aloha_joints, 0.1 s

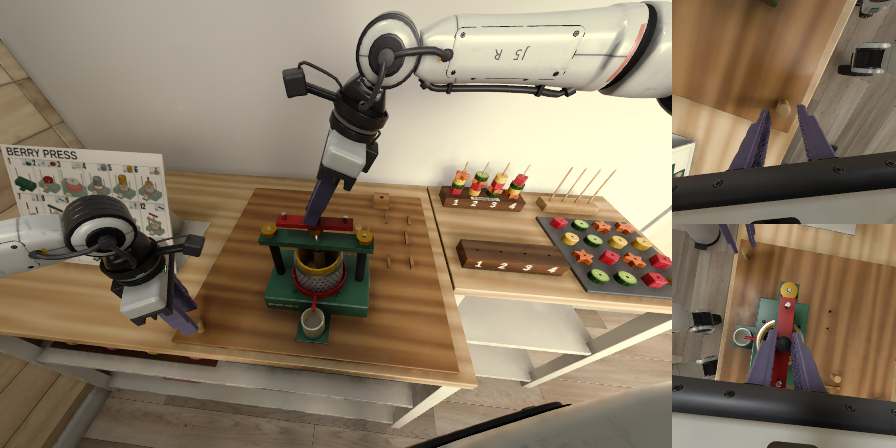R joints 113 37 -102 104 -69 66 -6, 470 -56 257, 13 35 -93, 94 -33 1, 21. L joints 90 48 -103 109 -94 78 -19, 427 212 74, 0 0 -100, -98 -17 0, 39. Torso joints 378. Base. Head -14 45. Camera 149 -20 549, 69 -17 -71, -24 -97 0
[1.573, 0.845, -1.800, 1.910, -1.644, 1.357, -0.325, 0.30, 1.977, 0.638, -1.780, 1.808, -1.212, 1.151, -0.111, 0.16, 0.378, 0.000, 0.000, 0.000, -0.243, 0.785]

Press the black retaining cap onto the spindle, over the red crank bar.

[1.572, 0.845, -1.800, 1.910, -1.644, 1.357, -0.325, 0.30, 1.977, 0.638, -1.780, 1.808, -1.212, 1.151, -0.111, 0.25, 0.378, 0.000, 0.000, 0.000, -0.240, 0.785]
